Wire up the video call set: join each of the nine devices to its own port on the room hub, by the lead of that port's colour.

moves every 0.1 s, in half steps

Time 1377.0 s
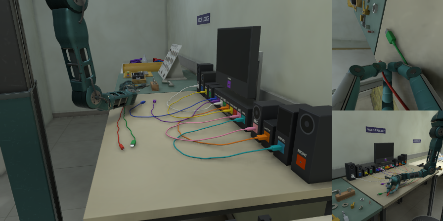C517 R440583585468548581485582445003t500488652i507504653m492504652e425554472

hold
Rt500491500
hold
R500504500499500503500t500493500
hold
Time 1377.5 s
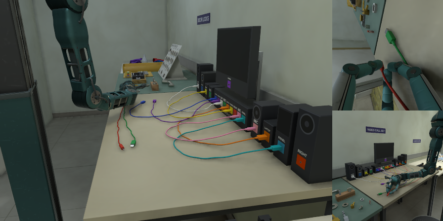C517 R440583585467548581485582445009t500479652i507504653m492504652e425554472

hold
hold
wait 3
R504494503499498498500t500504500i509505499m493504500
R508488503496496496500i511506499
R509484504491492491500i511507499
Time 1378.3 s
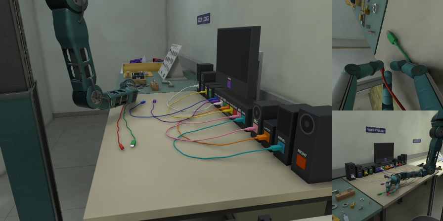C517 R441581585467551579488581443016t500482652i514508652m487507652e425554473

R507482505486490489500i504503500
R505478506480488483500i500500501
R504476507477486480500i498499501
R502478508472486480500
R500480509470486480500i498499500
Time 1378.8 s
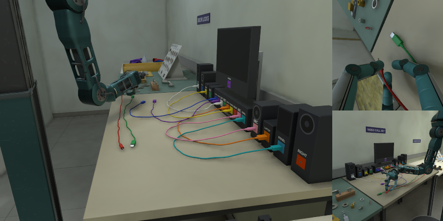C517 R441576586468571563507568427018t500483652i516509652m485508652e429553479

R499484507470486480500
R498490505471488479500
R497496504470488480500
R497500504470488480500
R498506505470490480500
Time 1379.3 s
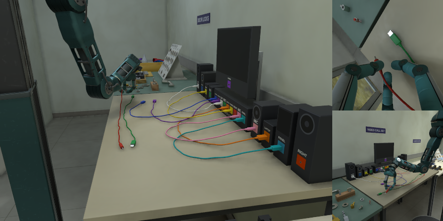C517 R441574587478590538527543414018t500483652i515509652m485508652e433550491

R496510504470490480500
R496514504470490480500
R495514503470490480500
R495514503470492481500
R495514503474494484500
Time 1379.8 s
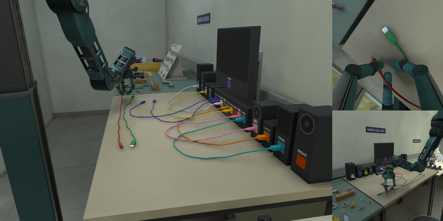C517 R441577587492599513538515409017t500483652i515509652m485508652e433544504

R494514501479494486500
R496512500483494488500
R497512499489496492500
R500514500
R500512500
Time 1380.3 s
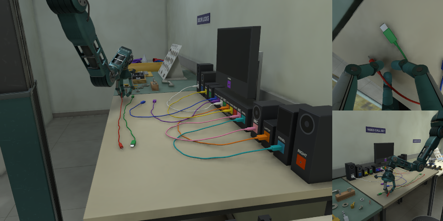C517 R440581587500600500542500409017t500483652i515509652m485508652e432542509

R500506500500500500500
hold
hold
hold
Rt500490500
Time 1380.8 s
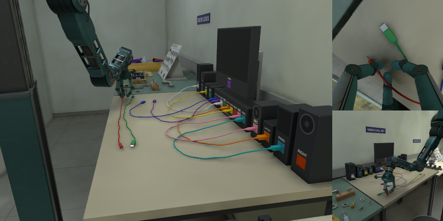C517 R440581587500600500542500409018t500482652i515509652m485508652e432542509

hold
Rt500489500
Rt500490500
hold
hold
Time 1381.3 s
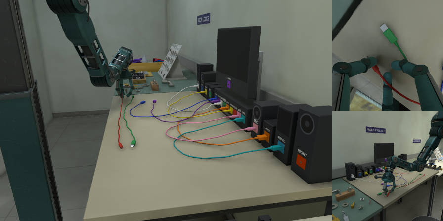C517 R440581587500600500542500409029t500465652i515509652m485508652e432542509

hold
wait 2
R503506501
R504512500
R504512500
R504510500
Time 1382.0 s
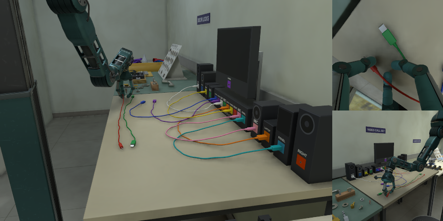C517 R441582587500600500543500409029t500465652i515509652m485508652e432542509

hold
hold
hold
Rm494503499
hold
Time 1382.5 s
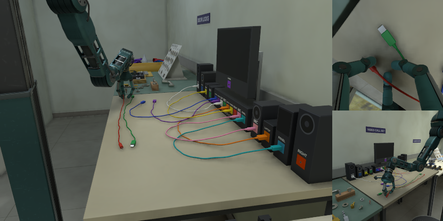C517 R441583587500600500542500409030t500465652i515509652m484509652e432542509

Rm493504500
Rm492505501
Rm491505501
Rm491505500
Rm491505500
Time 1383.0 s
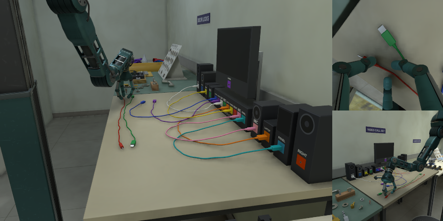C517 R441583587500600500542500409039t500465652i515509652m472516652e432542509

Rm491505500
Rm490506500
Rm493504500
hold
hold
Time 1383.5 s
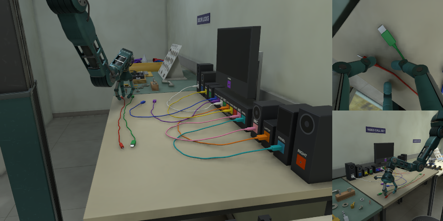C517 R441583587500600500542500409048t500465652i515509652m461523652e432542509

R497492504t500502500m503499500
R492484511500498500500t500508500m508496500
R483482520500496500500t500511500m510494500
R477490525500494500500t500512500m510494500
R483502520t500510500m510494500
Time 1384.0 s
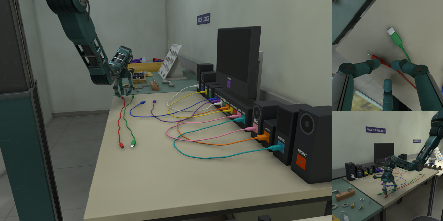C517 R438580591500600500545500411034t500476652i515509652m470518652e432540513

R492512511500498500500t500505500m510494500
R497512504t500503500m510494500
Rt500501500i499500500m505497500
Rt500506498i493496497m505497497
Rt500501500i501500500m502499500
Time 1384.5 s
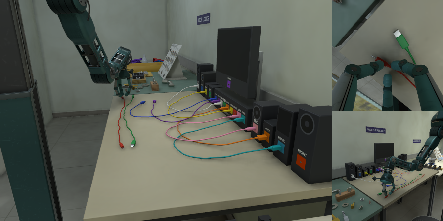C517 R437581592500600500546500411019t500483652i513508652m481511652e431539514

Rt500489501m503498501
Rt500490500
Rt500490500m502499500
Rt500489500
hold
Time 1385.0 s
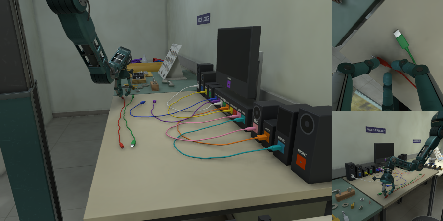C517 R437581592500600500545500411027t500471652i515509652m484509652e431539514

hold
hold
hold
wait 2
R496506504503508501500
R493512508504514503500
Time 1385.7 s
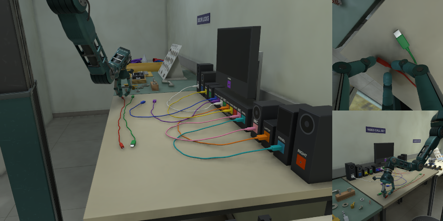C517 R437581593500600501544501410030t500465652i515509652m484509652e431539513

R494514505503510501500
R496514502
R500512500
R502510499
R502508499
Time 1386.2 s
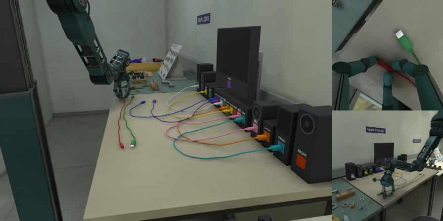C517 R436584593500600502540502408030t500465652i515509652m484509652e430540513

R500506500
Rt500501500
hold
hold
Rt500501500i494497500m506497500
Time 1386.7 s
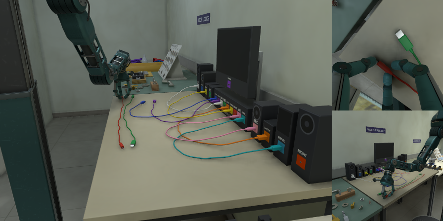C517 R436585593500600502540502408030t500466652i515509652m485509652e430540512

hold
Ri494497500m506497500
Rt500499500i495497500m506496500
Ri494497500
Rt500498500m506496500
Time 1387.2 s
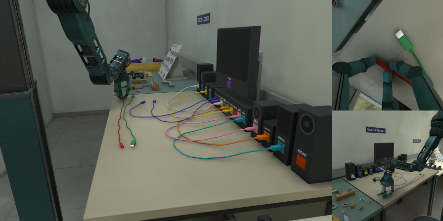C517 R436584593500600502540502408023t500464653i510506655m490506654e430540512

Ri492495498m508495498
Rt500501500i490494495m510494495
Rt500502500i491495494m507496495
Rt500505499i496498496m502499497
Rt500502499i500500498m500500498
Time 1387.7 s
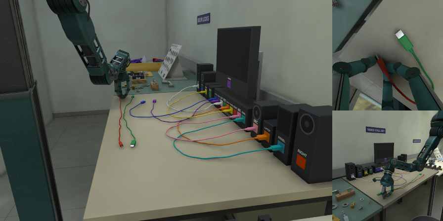C517 R436585593500600502540502408014t500466652i505503652m494503652e430540512

Rt500499500i501501500m499501500
hold
hold
Ri500500501
R500502500504500503500i499500500
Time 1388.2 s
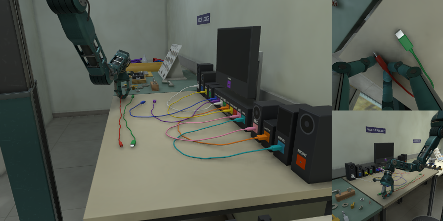C517 R436585593500600502540502408018t500465652i508504653m493504653e430540512

R501502497511500504500
R503502496519500506500i500500499
R502500495526500512500
R502500495530500514500
R504502494531500513500
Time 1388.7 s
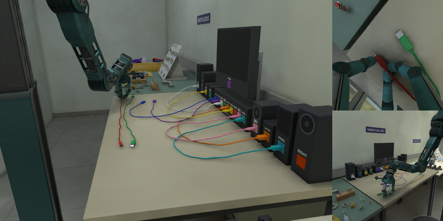C517 R436584593492598519539521410019t500465652i508505652m493504653e431545503

R502504495533500512500
R502504495533500512500
R502504495531500513500
R502504495531500513500
R502506495532500515500
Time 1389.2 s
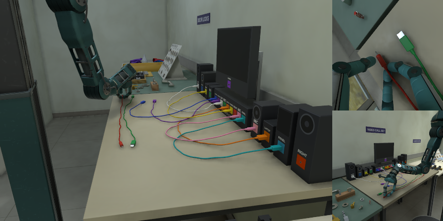C517 R436584592480585549534553422019t500465652i508505652m493504653e430550490

R502506495534500514500
R502506495533500512500
R503506496531502513500
R503506496531500513500
R501506497533500512500
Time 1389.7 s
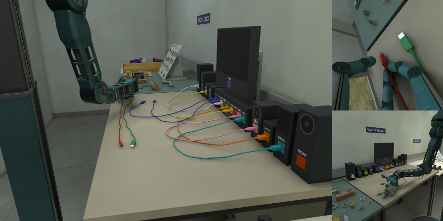C517 R436584592471564571526577442019t500465652i508505652m493504653e429552482

R501506497530500512500
R501504497528500511500
R502504499520500508500i499499500
hold
R501502502503500501500
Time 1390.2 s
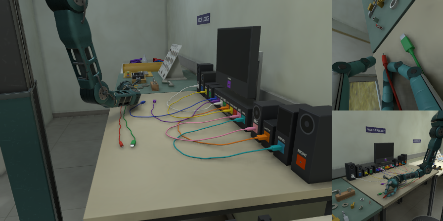C517 R436585592467549581520587456018t500465652i508504652m493504653e430553482

R500502500
hold
R500502500500502500500
R498502501500512500500
R496502500500526500500
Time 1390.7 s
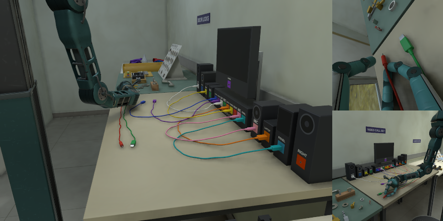C517 R437584592472548583517588455018t500465652i507504653m493504653e429553480

R496502497500524500500
hold
hold
hold
hold
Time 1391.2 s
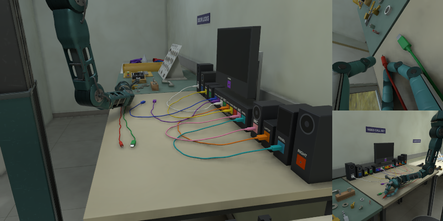C517 R436584592479548585514588454018t500465652i507504653m493504653e426554477

Rt500509502
Rt500507503
Rt500509502
Rt500512499
R500502500t500514498
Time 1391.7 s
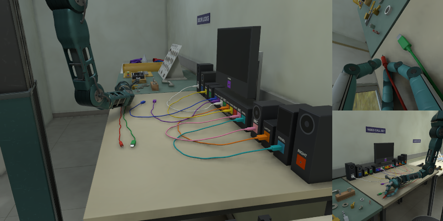C517 R436584592479548585514588454008t500479654i507504653m493504653e426554477

hold
Rt500504499
hold
Rt500501499
hold
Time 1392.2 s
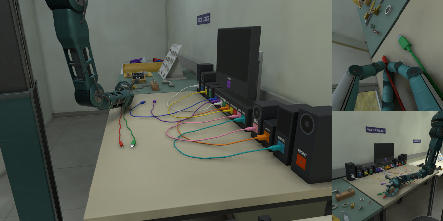C517 R436584592479548585514588454004t500486653i507504653m493504653e426554477

hold
R500496500
R503488501
R503482501
R504482500
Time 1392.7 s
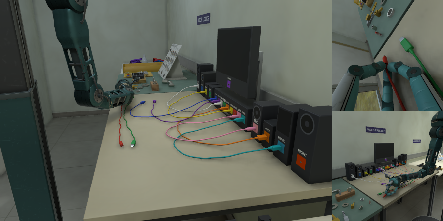C517 R437582592479548585514588454004t500486652i507504653m493504653e426554476

R504482500
R504484500
hold
R500498500t500501499
hold
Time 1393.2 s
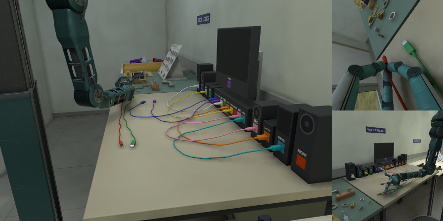C517 R437578592479548585514588454004t500486652i507504653m493504653e426554476

hold
R500488500t500501500
R502472499
R509462491500502496500t500501501
R519462479497504490500
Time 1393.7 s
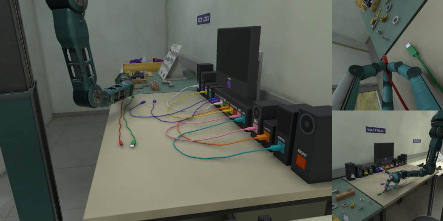C517 R439572591480549585515587453003t500487653i507504653m493504653e425554474

R541476457494508483500
R562494437491512473500t500499500
R572504426488516468500t500499499
R573504423486516467500t500499499
R571502424484516468500
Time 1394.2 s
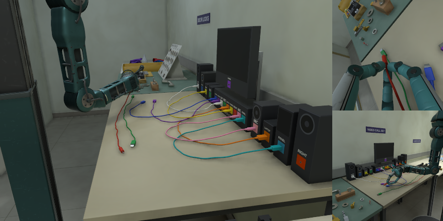C517 R456571573504559580530576442004t500486652i507504653m493504653e420555465

R570500425484516468500
R568500426484518468500
R569498427482518469500
R570498429482516469500
R570500429482516469500
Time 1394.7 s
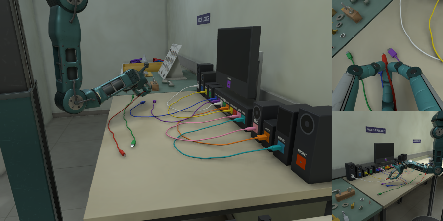C517 R475570554533565568539556427004t500486652i507504653m493504653e414554459

R568502430482516469500
R567502428480518470500
R569502427480518470500
R569502427480516470500
R567502428480516470500
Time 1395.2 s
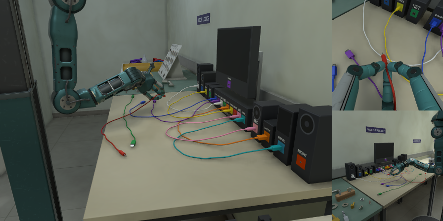C517 R494570534560562550540532414004t500486652i507504653m493504653e410554459

R567500428480518470500
R567498428480518470500
R566496426480518470500
R564494427480518470500
R566494426478518471500
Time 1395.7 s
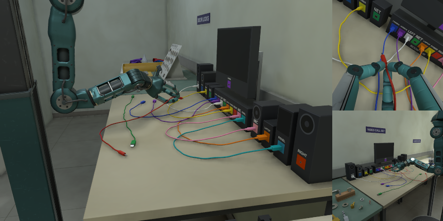C517 R512568514582549529530506405004t500485652i507504653m492504653e408553461

R567494428478518471500
R567496428478518471500
R569498427479518472500
R570500426479518472500
R571504428479518472500
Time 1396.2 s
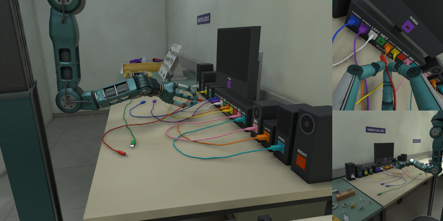C517 R530566495595530508514482403005t500485652i507504653m492504653e412554464

R570510429478518473500
R561514431477518476500
R552516438480516479500t500501501
R543522456487512487500
R536528473492508493500t500502501
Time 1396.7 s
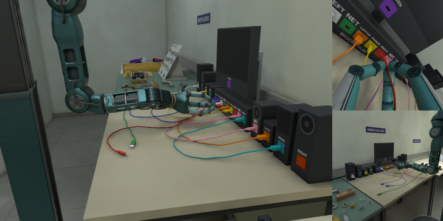C517 R545569479599512492496465406004t500486653i507504653m492504653e421555465

R529532490496504497500t500502500
R525534501497502499500t500501499
R522528504t500500498
R518522504t500499497
R510512502
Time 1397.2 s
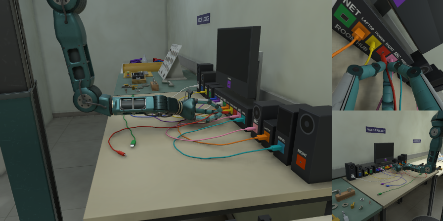C517 R551576479599511490495464407004t500486651i507504653m492505653e427554466

Rt500499499
Rt500499501
Rt500500502
hold
hold
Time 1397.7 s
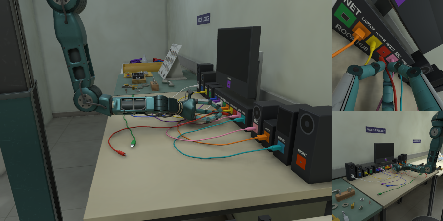C517 R551576479599511490495464407005t500485652i507504653m492505653e428554466

hold
hold
hold
hold
hold
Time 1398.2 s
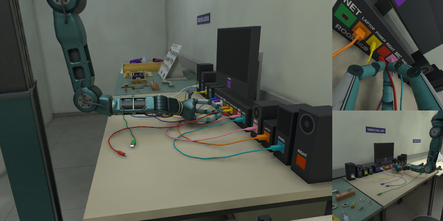C517 R551576479599511490495464407005t500486652i507504653m492505653e428554466

R504498500500502500500
R507494501500504500500
R508492503500504500500
R506492504500504500500
R505492502500506500500
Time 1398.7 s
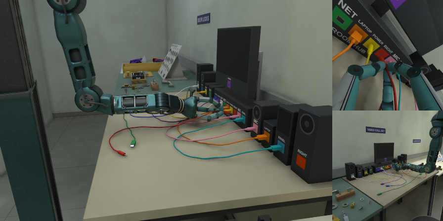C517 R553574480599511487492464407005t500486652i507504653m492505653e429554466

R505494502
R504496500
hold
R500502500
hold
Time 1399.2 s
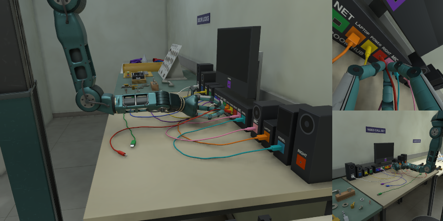C517 R553573480598511486491464407005t500486652i507504653m492505653e429554466

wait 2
R502504499
R505504497
R505504497
R505504497500502500500t500501500
R505506497
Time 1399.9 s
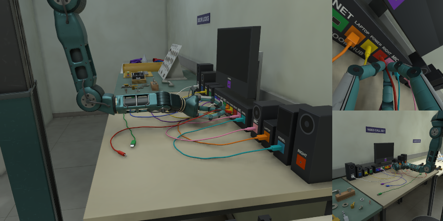C517 R554573479598511485490464407005t500486652i507504653m492505653e430554466

hold
R504502500
R507500501
hold
hold
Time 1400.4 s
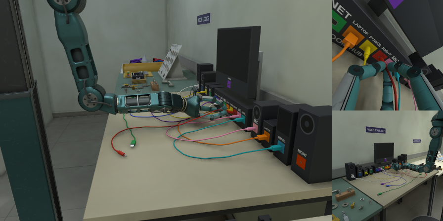C517 R555573479598511485490464407004t500486653i507504653m492505653e432554466

hold
R500508500t500501499
R500510500
R501512502
R502512504
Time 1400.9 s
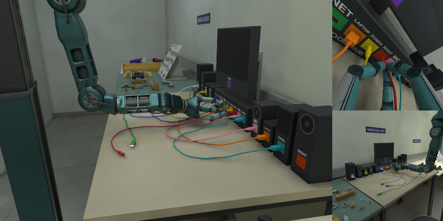C517 R555574479598511485490464407004t500487652i507504653m492505653e432554466

R502512504
R504512503t500499501m501499499
R504510503m502499498
R504508503t500499501
Rt500499501m503499498
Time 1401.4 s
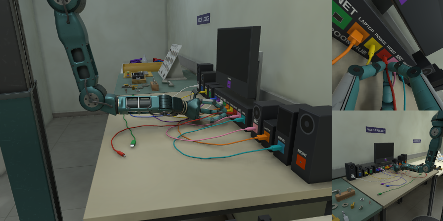C517 R556577480598511485490464407004t500486653i507504653m493504652e433554467

Rt500500501
hold
hold
hold
hold
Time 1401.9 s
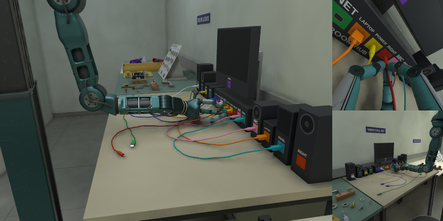C517 R556577480598511485490464407004t500486653i508504653m493504652e433554467

hold
R506504499t500500499m500500501
R508506498t500500498
R511506499t500500498m500500502
R511504499m502499501
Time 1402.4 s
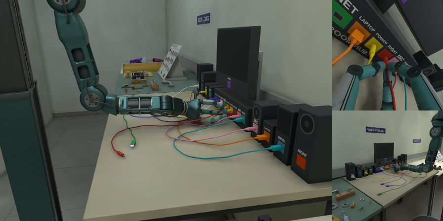C517 R557577480598511485490464407005t500486651i508504653m492505654e434554467

R511502499t500499500i498499499m503498499
R513500500t500499501m504498497
R513500500
R514502502
R514502502
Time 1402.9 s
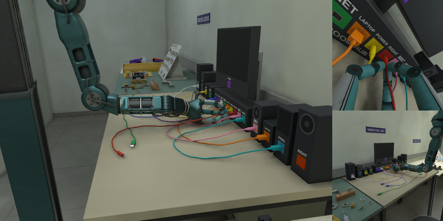C517 R558578480598511485490464407005t500485652i507504652m492505653e435553467

R516500501
R518500500t500501501i500500501m501500499
R518500500t500502501
R520500499t500504501m502499498
R518498500t500505500i498499499m504498498
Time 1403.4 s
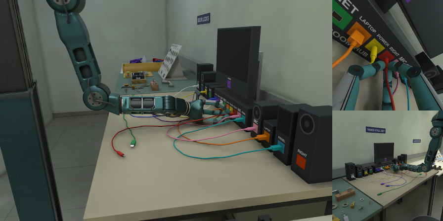C517 R559578480598512486491464407007t500485653i509505654m490506653e436553467

Rt500505499i497498497m507496497
R515496499t500504497i495497496m509495496
hold
R515498499
hold
